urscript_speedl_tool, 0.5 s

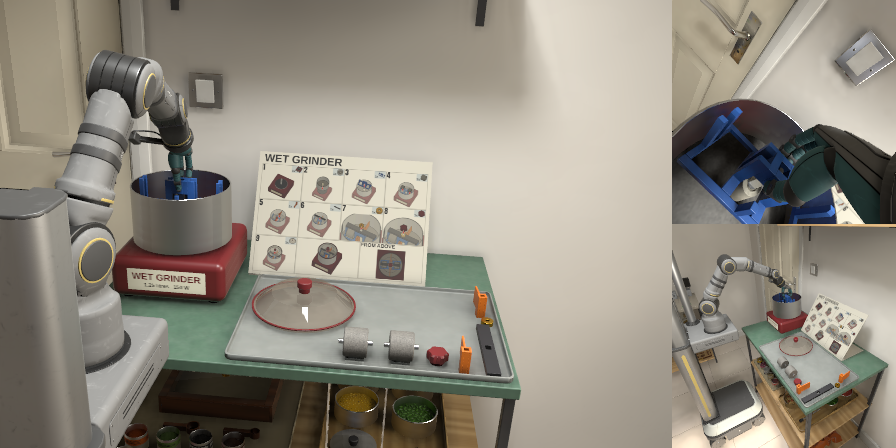R -323 476 1416, 0 100 0, 9 0 100, 23, tips 13 20 104, 20 56 105, 5 56 105. Base. Camera 1506, 2 37 93, 100 -4 0

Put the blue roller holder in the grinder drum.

speedl(in_tool([0.000, -0.001, 0.025, 0.00, 0.00, 0.00]), a=5)
rq_move(230)
set_thumb([0.000, 0.000, 0.000])
set_index([0.000, 0.000, 0.000])
set_middle([0.000, 0.000, 0.000])
set_base([0.000, 0.000, 0.000])
